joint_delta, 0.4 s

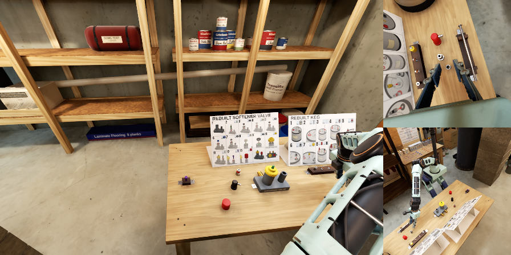R joints 63 58 18 64 -46 44 -117, 415 -637 85, 1 -45 -89, -100 -2 0, 39. Torso joints 301. Base. Camera 8 128 697, 83 -7 -56, -8 -100 0

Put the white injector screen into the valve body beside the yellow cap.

R495523491500486479519491 B500500500
